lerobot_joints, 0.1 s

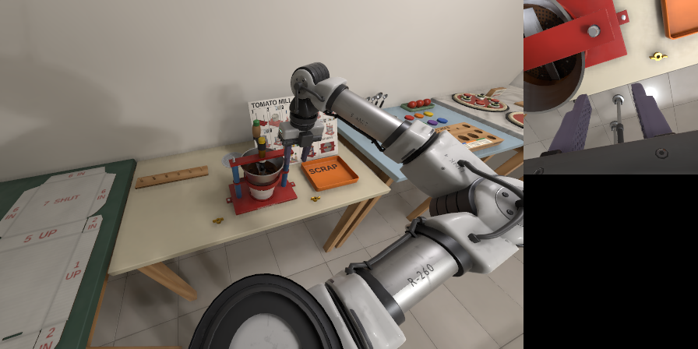R joints 68 103 -72 109 -71 102 -150, 671 -80 213, 1 0 -100, 27 -96 0, 45. Torso joints 534. Camera 251 4 568, 70 4 -71, 5 -100 0
{"j1.pos": 67.6, "j2.pos": 103.5, "j3.pos": -71.7, "j4.pos": 109.3, "j5.pos": -71.0, "j6.pos": 101.9, "j7.pos": -149.8, "grip.pos": 41, "t1.pos": 534.4}

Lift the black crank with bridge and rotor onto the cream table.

{"j1.pos": 62.6, "j2.pos": 107.6, "j3.pos": -68.3, "j4.pos": 106.1, "j5.pos": -66.5, "j6.pos": 104.6, "j7.pos": -147.9, "grip.pos": 41, "t1.pos": 534.3}
